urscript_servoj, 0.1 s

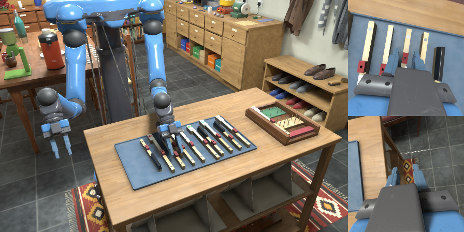R joints 22 33 100 14 -98 -17, 653 -395 128, 61 1 -79, 2 -100 0, 34. L joints -19 39 72 -11 -76 17, 741 31 46, 61 -1 -79, -1 -100 0, 34. Torso joints 546. Base. Camera 1558 -345 775, -78 35 -52, 43 90 -2
servoj([0.3848, 0.5754, 1.7490, 0.2443, -1.7148, -0.2916]) # right
rq_move(162) # right
servoj([-0.3265, 0.6840, 1.2588, -0.1902, -1.3248, 0.3001]) # left
rq_move(164) # left
set_torso([0.546])
set_base([0.000, 0.000, 0.0000])

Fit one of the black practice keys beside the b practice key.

servoj([-0.3258, 0.6830, 1.2598, -0.1900, -1.3235, 0.2998]) # left
rq_move(255) # left
set_base([0.000, 0.000, -0.0001])
